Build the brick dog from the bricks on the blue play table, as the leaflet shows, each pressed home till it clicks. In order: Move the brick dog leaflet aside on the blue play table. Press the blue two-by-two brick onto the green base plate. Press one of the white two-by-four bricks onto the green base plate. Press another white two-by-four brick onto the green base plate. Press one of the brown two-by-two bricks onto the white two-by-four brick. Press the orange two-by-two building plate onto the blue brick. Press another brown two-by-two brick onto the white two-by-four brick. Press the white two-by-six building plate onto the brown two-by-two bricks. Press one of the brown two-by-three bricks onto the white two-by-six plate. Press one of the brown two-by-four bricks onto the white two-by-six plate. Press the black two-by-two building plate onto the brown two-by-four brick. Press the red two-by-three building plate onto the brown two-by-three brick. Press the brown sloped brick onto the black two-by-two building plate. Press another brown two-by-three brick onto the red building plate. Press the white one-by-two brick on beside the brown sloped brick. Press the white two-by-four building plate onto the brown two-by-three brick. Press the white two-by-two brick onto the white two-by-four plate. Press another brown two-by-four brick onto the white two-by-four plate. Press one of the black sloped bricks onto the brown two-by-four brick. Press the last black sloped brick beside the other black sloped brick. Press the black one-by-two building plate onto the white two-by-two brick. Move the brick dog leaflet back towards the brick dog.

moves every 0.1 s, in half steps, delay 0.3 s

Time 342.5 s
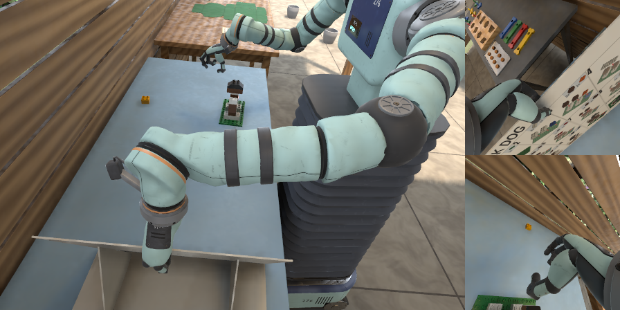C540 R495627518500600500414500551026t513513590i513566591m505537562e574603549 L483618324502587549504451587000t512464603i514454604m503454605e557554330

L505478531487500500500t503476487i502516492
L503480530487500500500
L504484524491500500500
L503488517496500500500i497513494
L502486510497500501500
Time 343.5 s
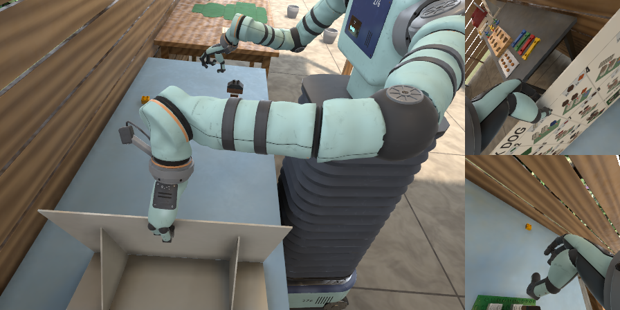C540 R495627518500600500414500551026t513513590i513566591m505537562e574603549 L483611333502593536505464593000t512464603i515453605m503454605e558549329

L508442511501502498500i498514493
L510450520501506498500
L516462532500512500500
L520472541500520500500
L522480542500524500500
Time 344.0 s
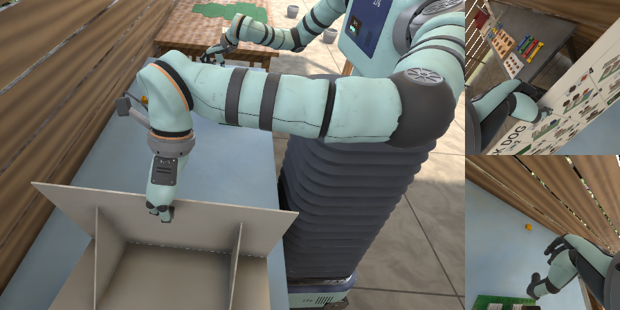C540 R495627518500600500414500551026t513513590i513566591m505537562e574603549 L484597334502593536506464593000t513464603i519455605m503454605e559542328

L519486540501524498500i499516493
L518490537503524499500
L516490536502526501500
L517492535500526500500i495511494
L519494535501524498500i494509496
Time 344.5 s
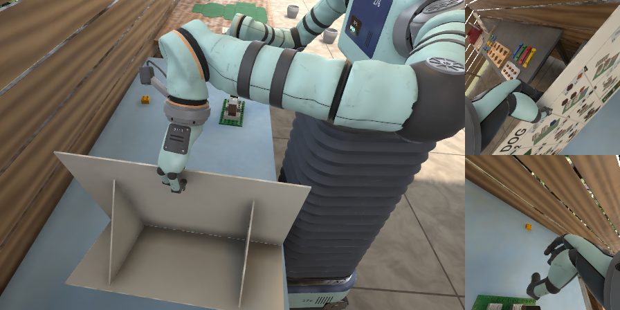C540 R495627518500600500414500551026t513513590i513566591m505537562e574603549 L489593345509593535524464590000t514464603i520454605m503454605e562540326

L518496537501524498500m501512494
L518496537500526500500t504476487i497511495
L518494537502526501500t505476487i498513493
L517494535502524501500
L517496535501524498500i499515493m499511494
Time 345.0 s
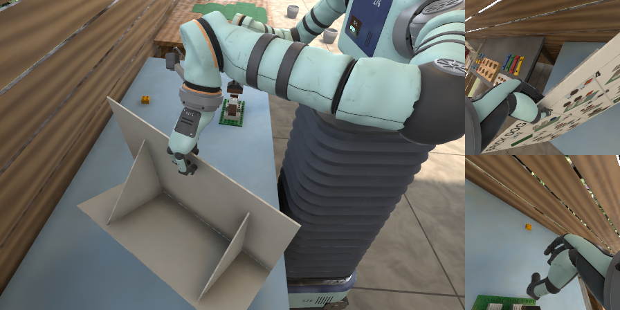C540 R495627518500600500414500551026t513513590i513566591m505537562e574603549 L493592354518593531545464582000t512464603i518454605m504453606e563540325

L518496537501526498500
L518496537500526500500
L518496537500524500500
L518496537500524500500
L517494535500526500500
